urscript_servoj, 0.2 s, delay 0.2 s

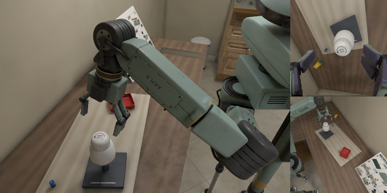R joints -74 115 58 95 71 108 83, 675 158 234, 23 7 -97, -89 42 -18, 102. Torso joints 570. Base. Camera 553 578 664, 0 -77 -63, -100 0 0
servoj([-1.2839, 1.9985, 1.0114, 1.6498, 1.2391, 1.8781, 1.4515])
rq_move(39)
set_torso([0.570])
set_base([0.000, 0.000, 0.0000])

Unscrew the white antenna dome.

servoj([-1.2031, 1.9635, 1.0821, 1.5209, 1.2115, 1.9817, 1.7084])
rq_move(98)
set_base([0.000, 0.000, -0.0001])
